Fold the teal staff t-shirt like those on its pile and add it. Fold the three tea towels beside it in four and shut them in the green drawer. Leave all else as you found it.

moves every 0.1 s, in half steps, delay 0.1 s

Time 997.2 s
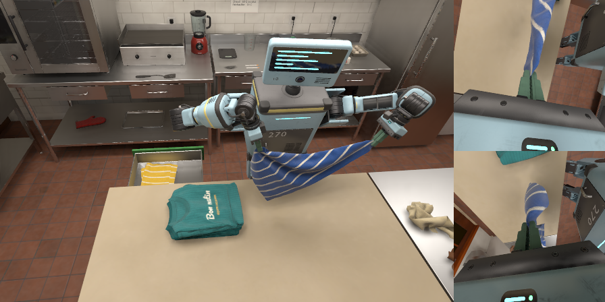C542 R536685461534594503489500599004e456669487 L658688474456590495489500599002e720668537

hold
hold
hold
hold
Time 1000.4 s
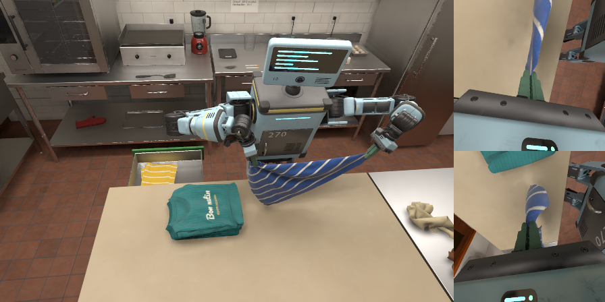C542 R535713466534594504490499599004e448680494 L663714480456590496489500599002e725682547

R505552472 L503552470
R503552467499498499500 L503552467497502500500
R503552465497498500500 L503550465496500499500
R506548462494500500500 L503548462496500499500
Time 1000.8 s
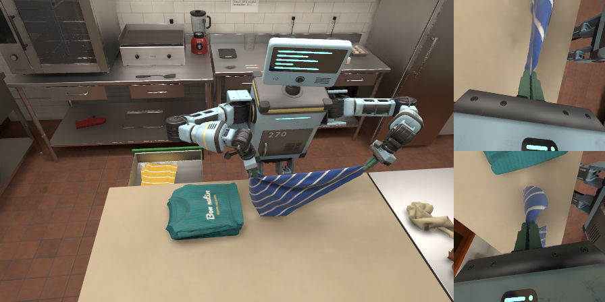C542 R535725460535594504490500599004e449685491 L664726473456590495490500600002e725683543

R506544459e511506486 L506546459494500500500
R505546457496500499500 L506546456494500500500
R505544457493500499500 L506544456493500499500
R505546457494500500500 L505546457493500499500
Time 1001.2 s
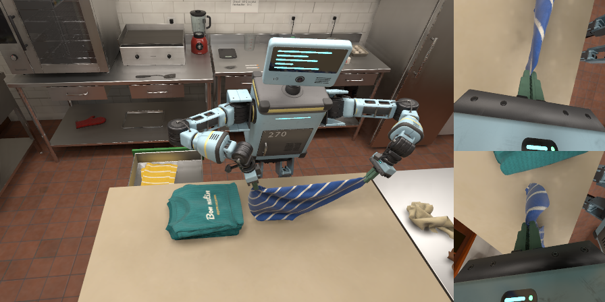C542 R536735451535594501489503599004e451688488 L665736464457590492490504599002e724684537

R505544457494500500500 L505544457494500500500
R506546459493500499500 L505544457494500500500
R506546459 L505544457493500499500
R505544457496500499500 L505544457e489502465
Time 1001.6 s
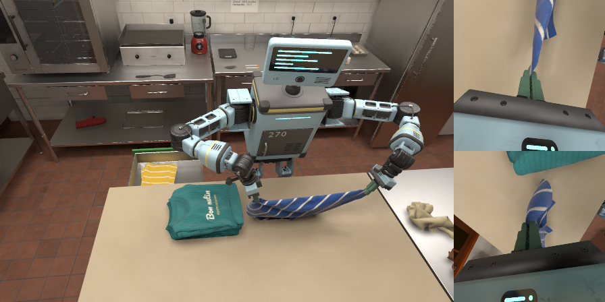C542 R537746441535594496489508599004e454692484 L666747454457590488490508599002e722685530

R505544457493500499500 L505544457494500500500e488502464
R507546457493500499500 L503544456493500499500
R506544456494500500500e519512483 L505544457493500499500
R505544457494500500500e519512483 L505544457493500499500
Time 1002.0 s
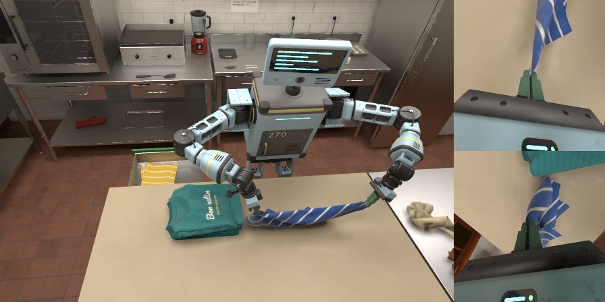C542 R538756432536593492490512599004e458696480 L667757445458589484490513599002e719686521

R506544456493500499500e519516485 L506546456493500499500
R505546457493500499500 L506546456493500499500
R506542456493500499500 L505542455492498500500
R505548457493500499500 L505546457494498500500
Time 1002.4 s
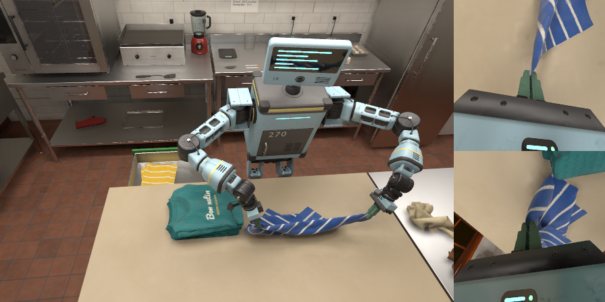C542 R539765422536592488489517598004e463700477 L668766435458589480491518598002e715690514

R506544456492500500500 L505544455493500499500
R506542456492502500500 L505542455493500499500
R506542459493502499500 L505542457493500499500
R505534466496500499500 L503534465493500499500
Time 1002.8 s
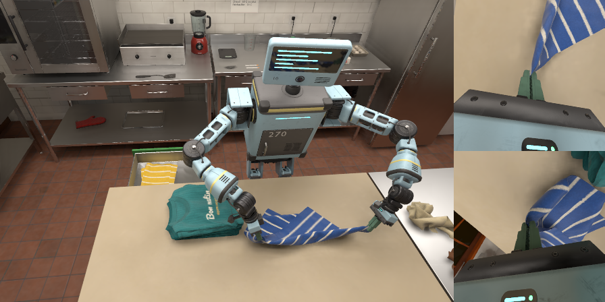C542 R541776412536592483490522597004e468705473 L669777425459588476490522597002e710696506

R504524476496500499500 L502524474494500500500
R501512487 L501512487
hold
hold
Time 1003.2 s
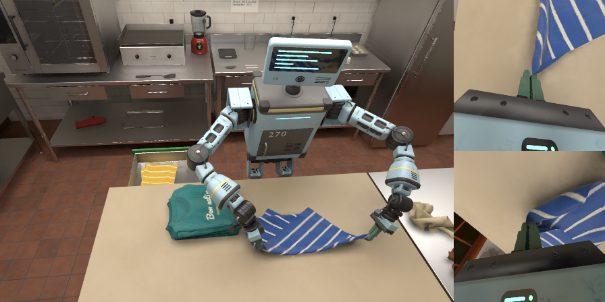C542 R541782406537591480490525596004e472709471 L669783419459587473490526596002e707701502

hold
hold
hold
R500500500499500501516
hold
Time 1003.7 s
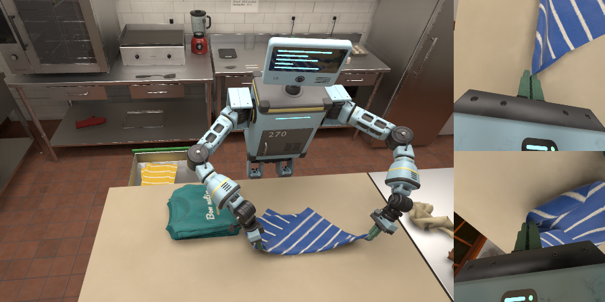C542 R541782406537591480490525596006e472709471 L669782420459587473490526596002e707701502

hold
hold
R500500500501500499511
hold
